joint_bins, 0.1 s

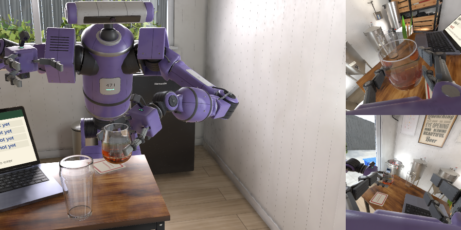R joints -18 78 64 144 -104 26 26, 491 -241 1206, 85 51 -16, 51 -86 -2, 128. L joints 68 55 -36 115 -128 37 16, 660 -36 1009, 58 -74 -35, -79 -62 -1, 88. Torso joints 396. Camera 1777 -131 1468, -92 22 -31, 23 97 1

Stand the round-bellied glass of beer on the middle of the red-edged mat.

128 128 128 128 128 128 128 255 124 129 128 137 128 130 128 157 128
